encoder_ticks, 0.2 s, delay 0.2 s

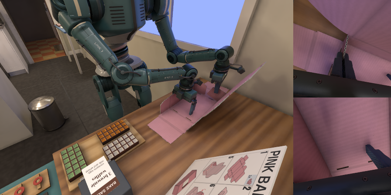R joints 41 -10 -72 62 37 -87 -22, 382 110 15, -1 -1 -100, 100 -5 -1, 110. L joints 18 11 -2 92 7 -107 11, 463 298 75, 6 9 -99, 19 -98 -7, 3. Torso joints 484. Base. Camera 694 -396 514, -62 51 -60, 65 76 -3
2518,1930,1225,2749,2466,1054,1803,110,2256,2174,2029,3096,2123,835,2175,3,484,0,0,2048

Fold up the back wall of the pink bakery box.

2520,1912,1238,2677,2497,1064,1763,110,2090,2160,2049,3224,2093,1016,2224,5,482,0,0,2048
